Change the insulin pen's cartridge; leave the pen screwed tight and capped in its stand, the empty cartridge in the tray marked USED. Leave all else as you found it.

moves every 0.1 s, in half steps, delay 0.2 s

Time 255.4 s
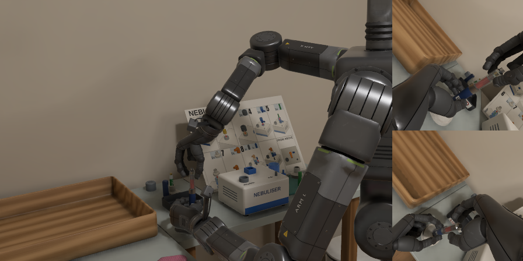C514 R494611566500600501423499564026t515526624i524567625m507567625r490540566l479539560e555533610 L493634564524510597597500476013t517469625i523441626m507440626r490457556l478458551e537618443

Ri500495500m500496500
Rt500503500i500495500m500496500
Rt500499500i500495500m500496500
Ri500494500m500496500
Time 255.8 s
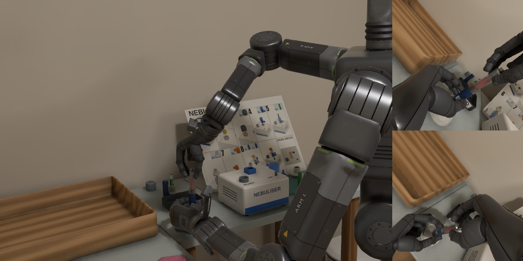C514 R494611566500600501423499564014t515531624i524559626m506561625r490540566l479539560e555533610 L493634564524510597597500476013t517469625i523441626m507440626r490457556l478458551e537618443

Ri500494500m500495500
Ri500495499m500495500
Rt500503500i499498499m500499500
R503498501t501509498i499497498m499498498r500500499l500500499 Lt496476491i498513496
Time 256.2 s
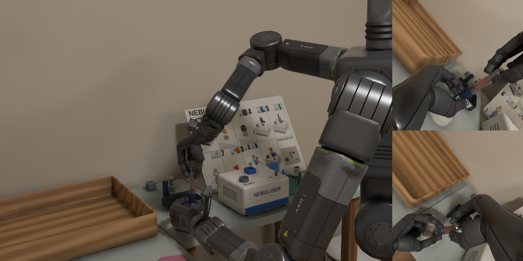C514 R494611566500600501423499564010t515529624i524553626m507556625r490540566l479539560e555533610 L493634564524510597597500476013t516469625i523441625m507440626r490457556l478458551e537618443

Rt501515496i498495498m499496497r500500497l500500497
Rt501513496
Rt501508498m500496498r500500497l501500497
Rr500500497
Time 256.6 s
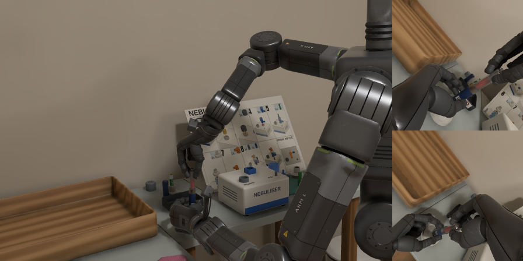C514 R494611566500600501423499564007t515532624i524553625m506556625r490540565l479539558e555533610 L493634564524510597597500476013t516469625i524441626m507440626r490457556l478458551e537618443

Rr500500497l501501498
Ri499495498r500500497l500500498
hold
Rr500501497l500500498
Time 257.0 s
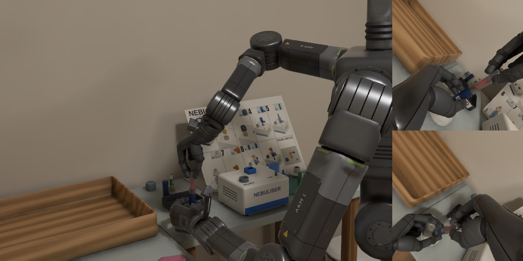C514 R494611566500600501423499564007t515532624i524553625m506556625r490540560l479540554e555533610 L493634564524510597597500476013t516469625i524441626m507440626r490457556l478458551e537618443

R502498499500478500500
R500498500499436498500
R501498502499404498500t500509497r499501499l500501499e557490554
R504498502499392498500
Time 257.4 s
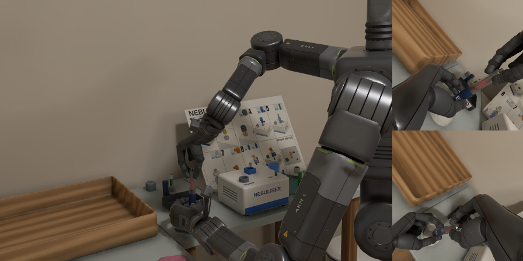C514 R494611566500600501413500549007t516532624i524552625m506556625r490541557l479540552e558533613 L493634564524510597597499476013t516469625i524441626m507440626r490457556l478458551e537618443

R504498500500400500500t499511497m500496498r500501499l500501499e548482536
R502498499500414500500t500512497i498494498m500495498r500501499l500501499
R501498497500428500500t500513496e514462501
R500498500499436498500r500501499
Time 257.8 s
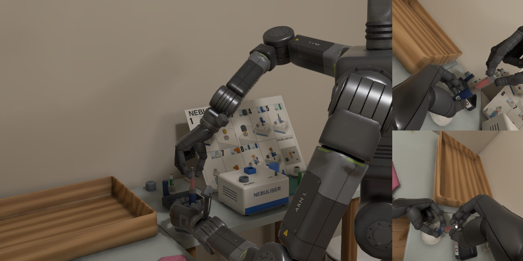C514 R495611566500600502401501490007t515532624i524553625m506556625r490542557l478541551e566530620 L493634565524510597597500476013t516469625i524441626m507440626r490457556l478458551e537618443

R500498500500442500500
R498498501500448500500i498493497m500494497e509526515
R498498501500452500500e512566528
R501498502500452500500
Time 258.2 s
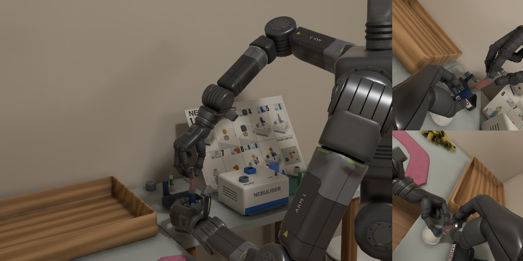C514 R494611566500600502414501449007t515533624i524553626m506556625r490543556l478542551e568524620 L493634564524510597597500476013t516469625i524441626m507440626r490457556l478458551e537618443

R503498501500442500500
R503498498500430500500
R501498497499422498500
R501498497501412497500
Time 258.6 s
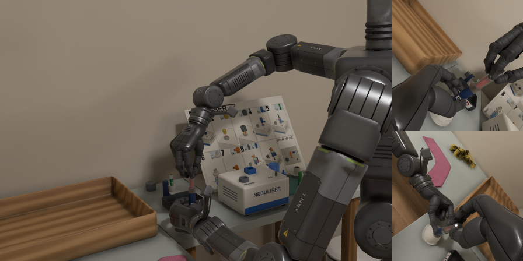C514 R494611566500600502439501421007t515532624i524553625m507556625r490543556l478542551e570536624 L493634565524510597597499476013t516468624i524441626m507440626r490457556l478458551e537618443

R501498497502400499500
R501498497502392499500e430526435
R501498497501388497500
R501498497501388497500e423506409
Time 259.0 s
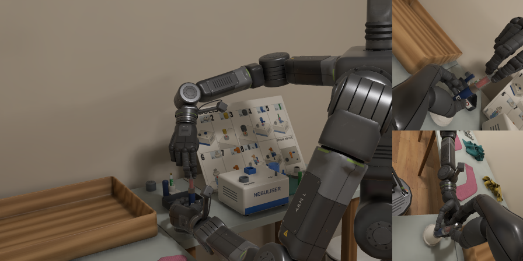C514 R494611566500600502497502400007t515532624i524553625m507556625r490543556l478542551e563548620 L493634565524510597597499476013t516468624i524441626m507440626r490457556l478458551e537618443

R502498499502388499500
R502496499502390499500t499512496
R502496499503392498500t499510497i499495498m499495498e449492407
R502496499503424498500t500504499i500498499m500498499
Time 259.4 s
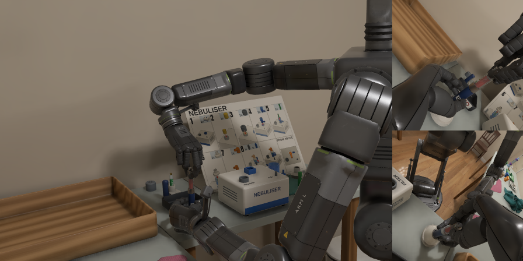C514 R494611566499600500568501426007t515533624i524553625m507556625r490543556l478542551e549551603 L493634564524510597597499476013t516468624i524441626m507440626r490457556l478458551e537619443

R500496500504464500500t501500500i500501500m501500500
Rt500499500m500501500
R502498503t500498500i499501500m500501500
Rt500497500i499501500m500502500
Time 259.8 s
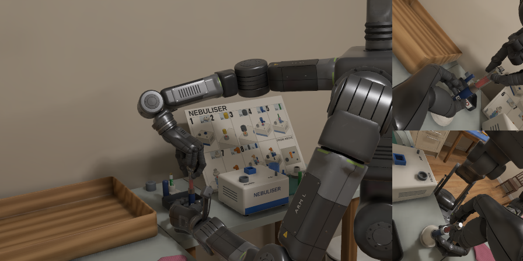C514 R494611565500600501593500462009t516532624i524555626m507558625r490543556l478542551e542550591 L493634564524510597597499476013t516468624i524441626m507440626r490457556l478458551e537618443

Rt500495500i500504499m500505499r500500501
Rt500494500i501513499m500510499r500497503l500499501
Rt500497501i500514499r500498506l501498505
Ri499509500m499504501r500499504l500499504
